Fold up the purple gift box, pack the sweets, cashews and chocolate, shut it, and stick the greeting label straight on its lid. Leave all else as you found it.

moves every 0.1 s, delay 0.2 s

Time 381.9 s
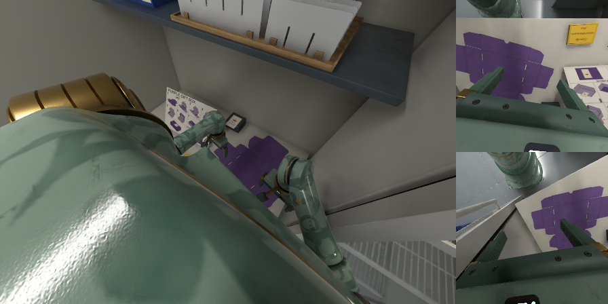C558 R543640290501600500434500575110e559604222 L488670362500600500434500575110e440604308 E548559

hold
B499501500
B496504502
B493507504
L498500500 B489511505
B485515506
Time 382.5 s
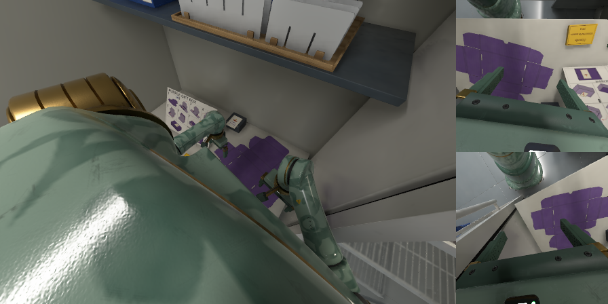C558 R543640290500600500434500575110e558604222 L487670362500600500434500575110e439604308 E548559

B482518508
B480521509
B477523510
B475525511
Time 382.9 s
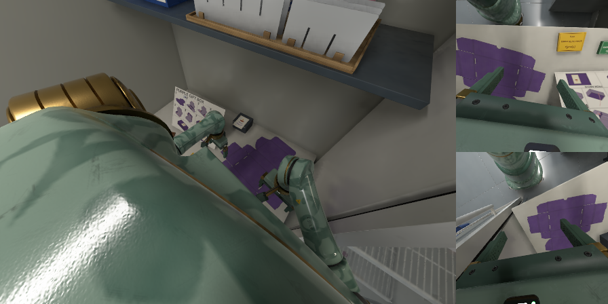C558 R543640290501600500434500575110e559604222 L488670362500600500434500575110e440604308 E548559

R499499499 B474526512
B473527512
B472528513
B472528513
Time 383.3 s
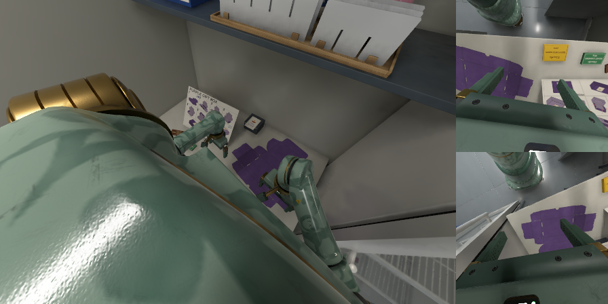C558 R543640290501600500434500575110e559604222 L488670362500600500434500575110e440604308 E548559

B472528512
B473526511
B475525511
B478523511
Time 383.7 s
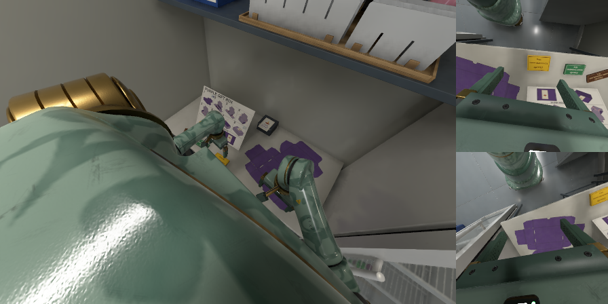C558 R543640290501600500434500575110e561604221 L488670362500600500434500575110e442604308 E548559

B480520509
B483517508
B486514506
B489511505
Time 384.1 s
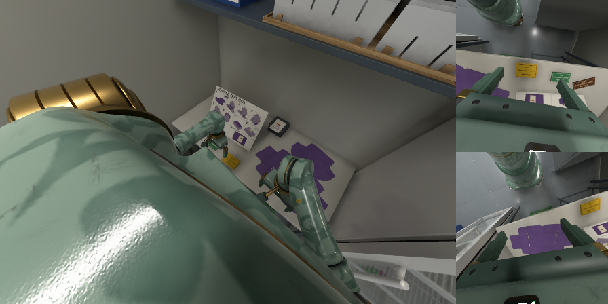C558 R543640290501600500434501575110e561604221 L488670362500600500434500575110e442604308 E548559

B493507503
hold
hold
hold
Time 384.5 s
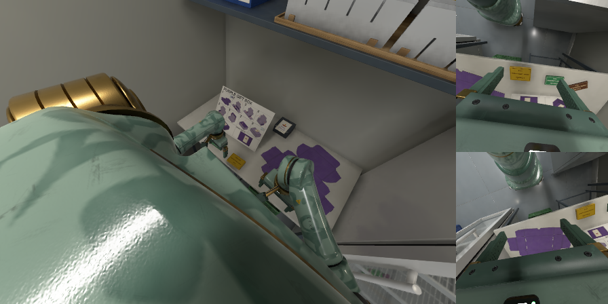C558 R543640290501600500434501575110e560604222 L488670362501600500434500575110e441604308 E548559

hold
hold
hold
hold
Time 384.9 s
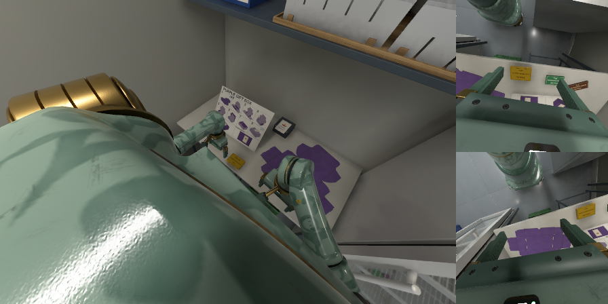C558 R543640290501600500434500575110e558604222 L488670362500600500434500575110e439604308 E548559

hold
hold
L500500500
R499504500e502504500 L499504500e498503502
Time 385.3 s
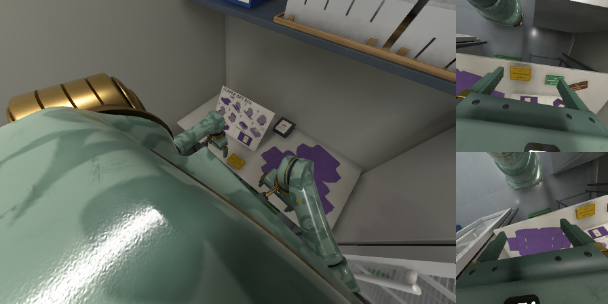C558 R543640290501600500434500575110e559604222 L488670362500600500434500575110e440604308 E548559

R499510500e503509501 L499509500e496507504
R500515499e504515501 L500515499e496513504
R501519500e503519500 L501520500e496517504
R501524500e501522499 L501525500e497519505
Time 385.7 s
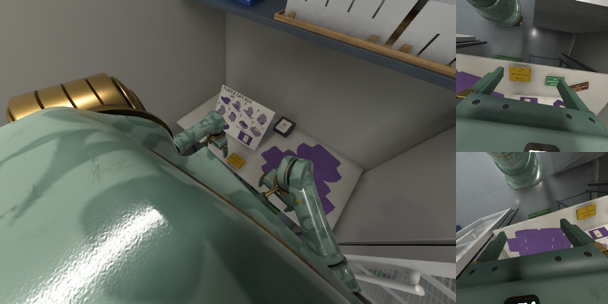C558 R543640290501600500434500575110e560604222 L488671362500600500434500575110e439603309 E548559

R500527500e499522499 L500526500e498519504
R499525499e500521499 L499523500e498518503
R499519499e502520500 L499519499e497518503
R500518500e503520501 L500519499e497518503
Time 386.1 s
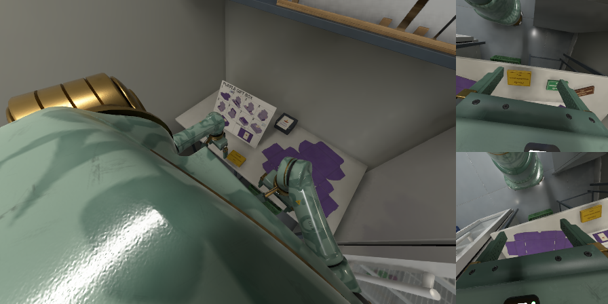C558 R543642290501600500434501575110e559603222 L488672362500600500434500575110e438601311 E548559

R501520500e502520501 L501520499e498519503
R501522500e501521500 L500521500e498519503
R500522499e501521500 L500521500e498519503
R499520499e502520500 L500520500e498519503
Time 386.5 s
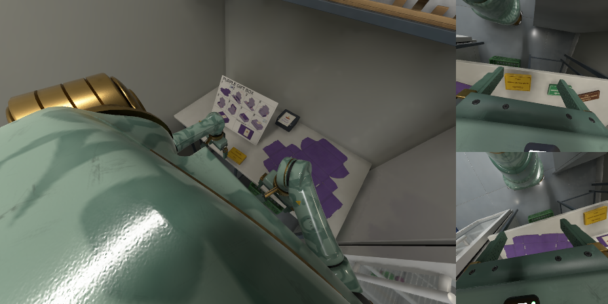C558 R543642290501600500434500575110e560603222 L488672361500600500434500575110e436601312 E548559

R500519500e502520501 L500520500e498519503
R500520500e502520501 L500520500e498519503
R500520499e502520501 L500520500e497518503
R500521499e502520500 L500520500e497518504
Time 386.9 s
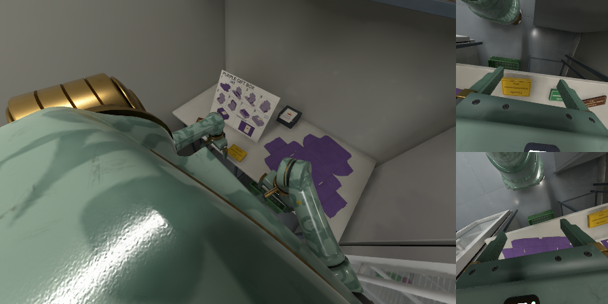C558 R542642290501600500434500575110e561603222 L487672361500600500434500575110e435600313 E548559

R500521500e502521500 L500520499e497518504
R500520500e502521501 L500521499e497518504
R500519500e503520501 L500520500e497518504
R500519500e504520502 L500518500e496517505
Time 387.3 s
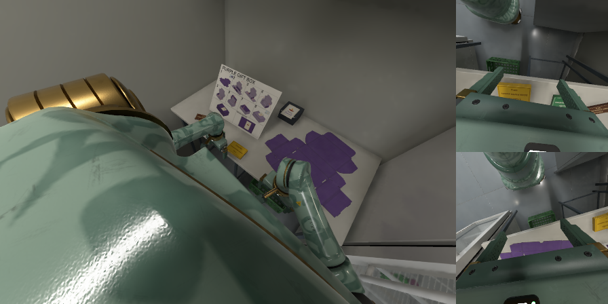C558 R542642289501600500434500575110e561602221 L487672361500600500434500575110e434598314 E548559

R500515500e506519503 L500515500e494515506
R500509499e506513503 L500510500e494509507
Re503505501 Le496501506
R500501500
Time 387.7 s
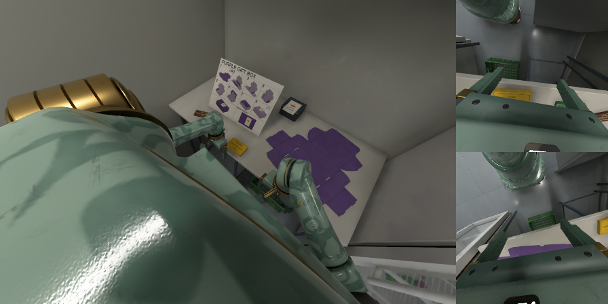C558 R542640289501600500434500575110e563602222 L487671361500600500434500575110e432597316 E548559

hold
hold
hold
hold
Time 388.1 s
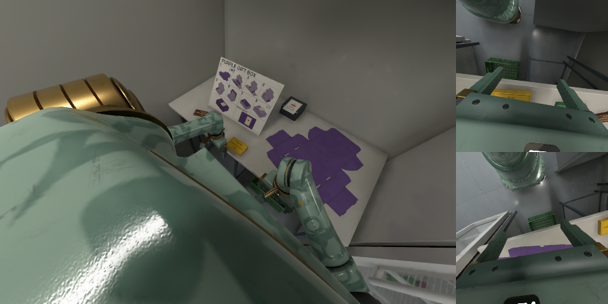C558 R542640289501600500434500575110e563602222 L487670361500600500434500575110e431596318 E548559

R502499502501500499500
R507498507503502497500
R515497514507504495500
R523494522511506492500e501499501
R531490529515509489500e502499502
R539484534518511486500e501499502
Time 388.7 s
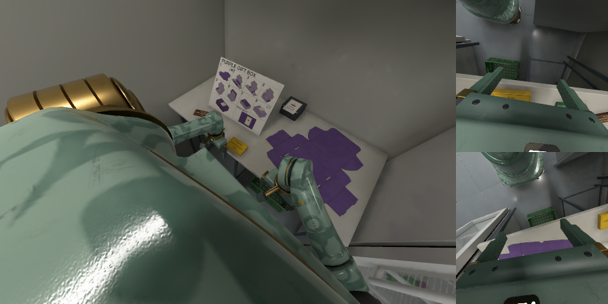C558 R545639292505600505436499577110e563602222 L487670361500600500434500575110e431596318 E548559

R546477538522512485500e500499502
R552468541525512483500
R557458541528513481500
R560448539531513479500
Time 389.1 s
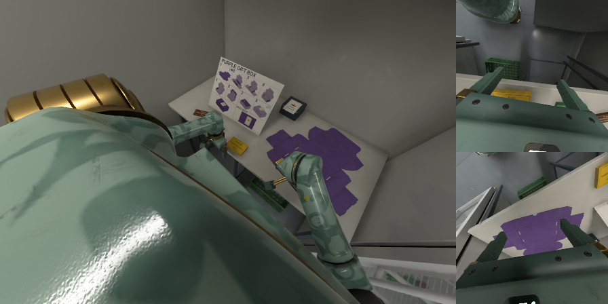C558 R564631308529591531449487585110e564601224 L487670361500600500434500575110e431596318 E548559

R560438534534512478500e499500501
R558428529535511477500e498500501
R552420522535508476500e499499502
R544416516534505475500e500499502
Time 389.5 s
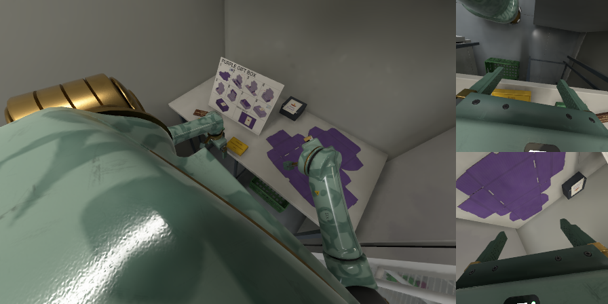C558 R586611323556562554456467584110e564601225 L487670361500600500434500575110e431596318 E548559

R535415509533502474500e500500502
R525417504530498474500e500499501
R514423501526495474500e500499501
R504431499521493474500e500499502
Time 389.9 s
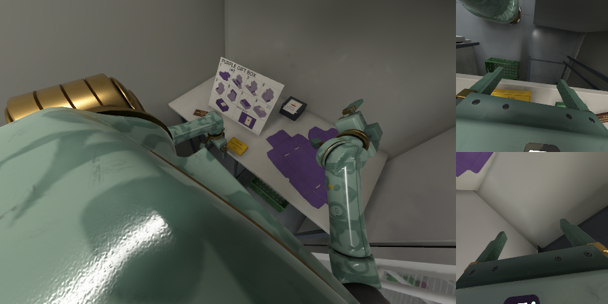C558 R605576330574508567447447565110e564600226 L487670361500600500434500575110e431596318 E548559

R495442499516491475500e500499502
R490452500512489477500e500499502
R487464501507488479500e500499502
R486475503502488481500e500499501
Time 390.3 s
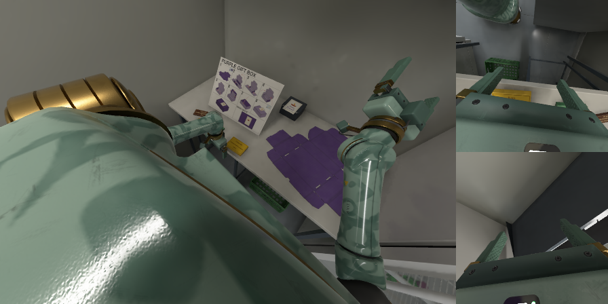C558 R607545330558458570419456540110e564599228 L487670361500600500434500575110e431596318 E548559

R486485504498489483500e501499501
R488493505496490486500e501499501
R490498506495492489500e501499501
R492502506494493491500e501499501
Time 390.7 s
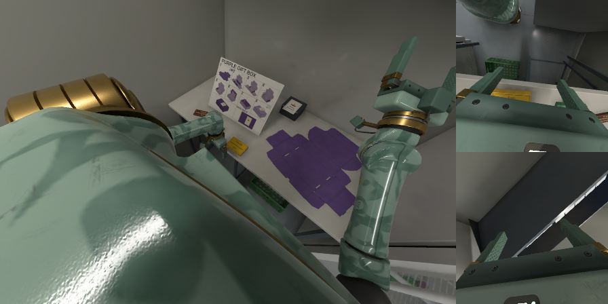C558 R602536332532445577405479525110e564599228 L487670361500600500434500575110e431596318 E548559

R495504504494494493500e501499501
R497505503494496495500e500500500
R498504502496498497500
R499503502498499499500
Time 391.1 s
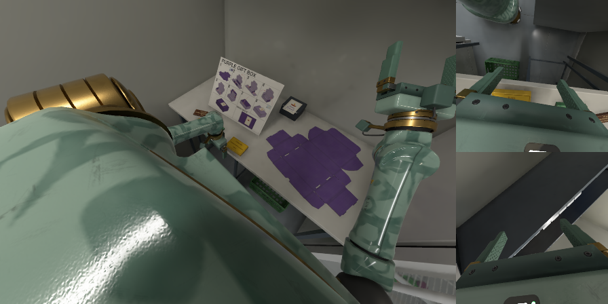C558 R599537334519448584402492517110e564599229 L487670361500600500434500575110e431596318 E548559

hold
hold
hold
R499500499499500500500
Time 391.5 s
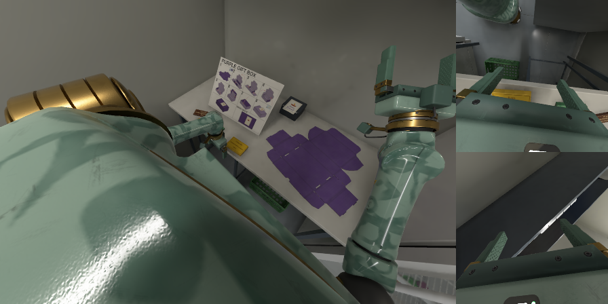C558 R599538335516451586401495515110e565598229 L487670361500600500434500575110e431596318 E548559

R499502501498499499500
R497505503496497498500
R496511506493495496500
R495517508489494496500e500499501
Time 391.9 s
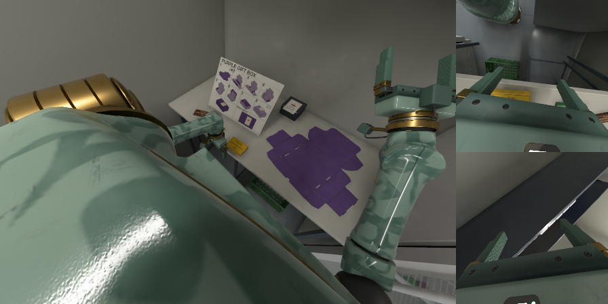C558 R598539336514453587401496514110e564598229 L487670361500600500434500575110e431596318 E548559

R495525509485493496500e497499503
R496533509482493496500e498499503
R499541507478493496500e501499503
R503549503473494497500e501498503
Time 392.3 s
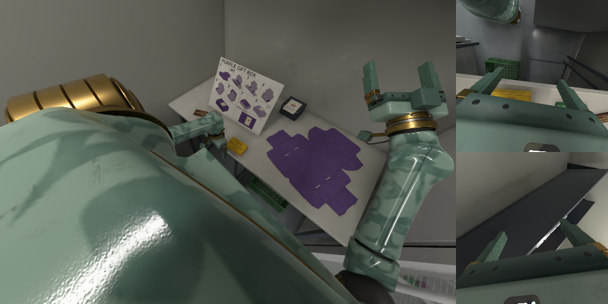C558 R596548339504469595400504505110e565598229 L487670361500600500434500575110e431596318 E548559

R508557498470496499500e501497503
R513562492468498500500e501497503
R517564484466501501500e502497504
R520563476465504502500e502497504
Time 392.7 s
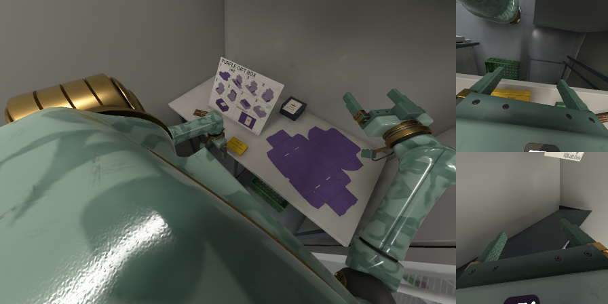C558 R598570340496508600400506496110e565597230 L487670361500600500434500575110e431596318 E548559

R523560469465506503500e502497504
R523554463467507503500e502497504
R522546460470509503500e501498503
R520538460473509502500e501498503
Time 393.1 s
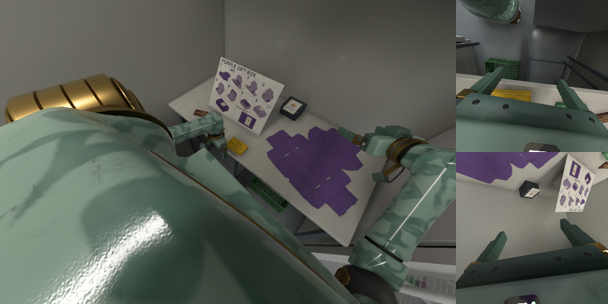C558 R609599327501560580400500502110e566596232 L487670361500600500434500575110e431596318 E548559

R517530464477508502500e501498503
R513521470482507501500e501498503
R508514478487505500500
R504507487492503500500
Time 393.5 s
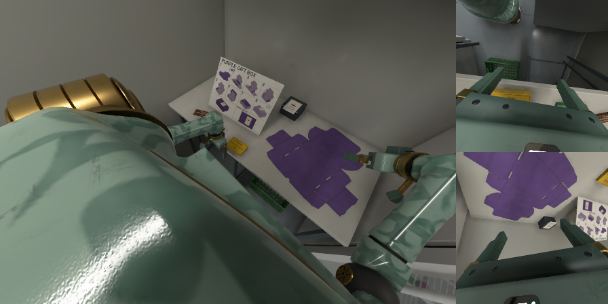C558 R615611313507581558401499513110e566596232 L487670361500600500434500575110e431596318 E548559

hold
R500500499
hold
hold
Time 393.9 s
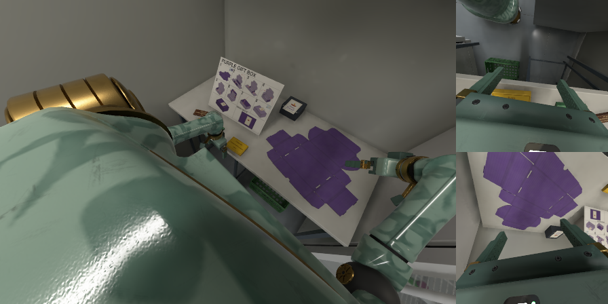C558 R617614308509587549402500517110e566596233 L487670361500600500434500575110e431596318 E548559

R500499500
L505499500500500499500
L517496502501499497500e506500505
L535492504503499494500e513500510
L553486507505498491500e520500514
L568480507505498487500e527498518
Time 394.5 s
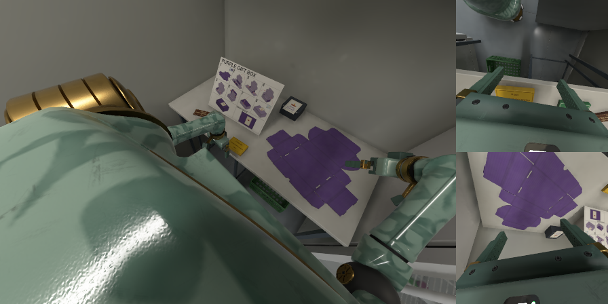C558 R617614308509587549402500517110e566596233 L494669362505600502433502575110e434596320 E548559

L579472507506498485500e532495522
L587464506506498483500e536492526
L590457504506498482500e538488527
L588451502506498481500e538483527
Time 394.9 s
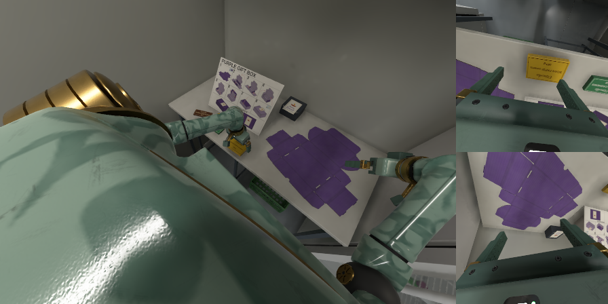C558 R617614308509587549402500517110e566596233 L527658364525596511432509573110e448595329 E548559

L582447498505499481500e537479527
L574446496504500482500e534476525
L564447494504500484500e531474523
L553452494504501486500e526473519
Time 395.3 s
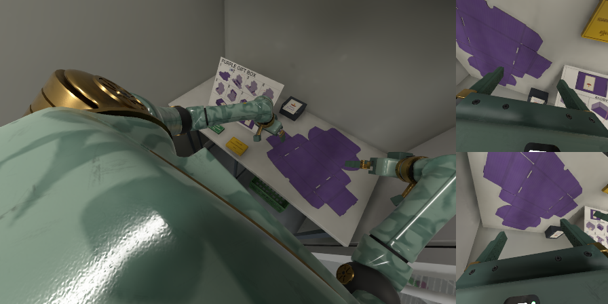C558 R617614308509587549402500517110e566595233 L558639364546587517434520573110e460589337 E548559

L542459494503501488500e521476516
L531467495502501490500e516480512
L520476496501501493500e510485508
L511486498e506490505
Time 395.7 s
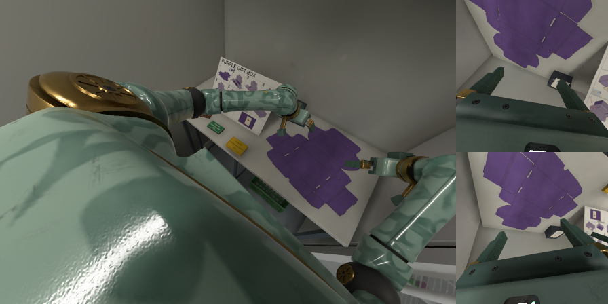C558 R617614308509587549402500517110e566596233 L581619361562575521440529574110e474576347 E548559

L504495499
L501499499500500499500
hold
hold
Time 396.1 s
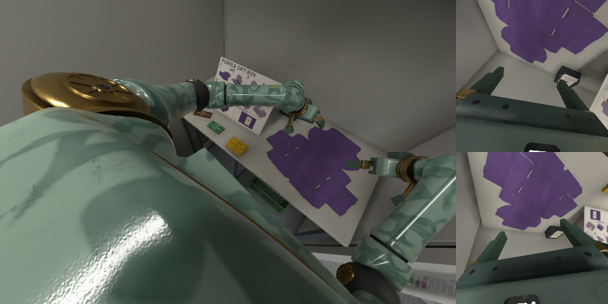C558 R617614308509586549402500517110e566596233 L584615361565573521441531575110e476574348 E548559

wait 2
R500501500 L499501500
R500506500e501506500 L499506500e500511497
R500513499e501514500 L500513500e500522495
R500520499e501521499 L500520499e501528495
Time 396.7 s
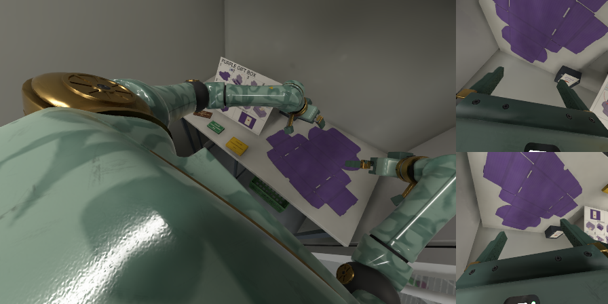C558 R617614308509586549401500517110e566596233 L584615361565573521441531575110e475574348 E548559

R500525500e502523498 L500524500e501530495
R500526500e502523498 L500525500500500500500e501530495
R499523499e501522499 L500523500e501527497
R499520499e501521500 L500520499e501525498
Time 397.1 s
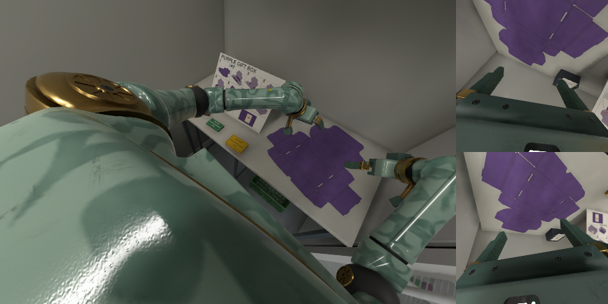C558 R617616307509587549402500517110e566598231 L583617360565573521441531575110e475580344 E548559

R500520500e502521500 L499520499e500525498
R500520500e502521500 L499520499e500525499
R499519500e501522501 L500520500e501524499
R499519500e501522501 L501519500e501524499
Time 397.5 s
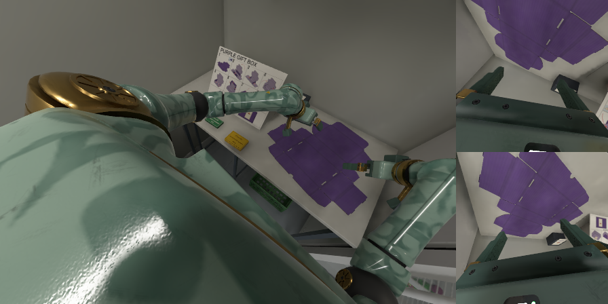C558 R616617307509587549401500517110e566597230 L582617359565573521441531575110e474580343 E548559

R500520500e502522501 L500519499e501525499
R500520499e502522500 L500520499e501526499
R500520499e502522500 L500520500e501526498
R500518500e502521501 L500518500e501525498
